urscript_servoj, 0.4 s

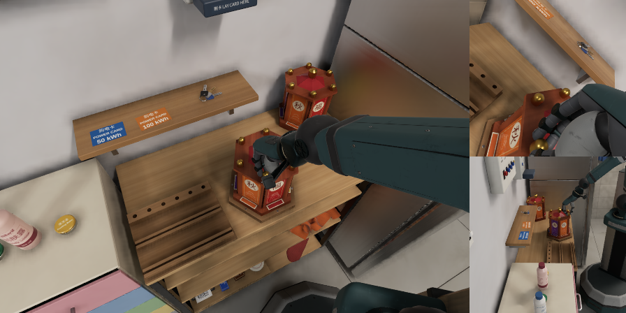R joints 51 -7 136 17 0, 321 -294 207, -4 6 -100, 63 -77 -7, 9, tips 15 34 124, 24 58 126, 6 58 125. Torso joints 576. Base. Camera 317 54 730, 13 -58 -80, -98 -20 -1
servoj([0.8829, -0.1151, 2.3815, 0.3018, 0.0068])
rq_move(230)
set_thumb([0.015, 0.034, 0.124])
set_index([0.024, 0.058, 0.126])
set_middle([0.006, 0.058, 0.125])
set_torso([0.576])
set_base([0.000, 0.000, 0.0000])

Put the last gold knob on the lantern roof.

servoj([0.8867, -0.1082, 2.3829, 0.2903, -0.0005])
rq_move(255)
set_thumb([0.017, 0.048, 0.119])
set_index([0.022, 0.049, 0.123])
set_middle([0.005, 0.053, 0.122])
set_base([0.000, 0.000, 0.0001])
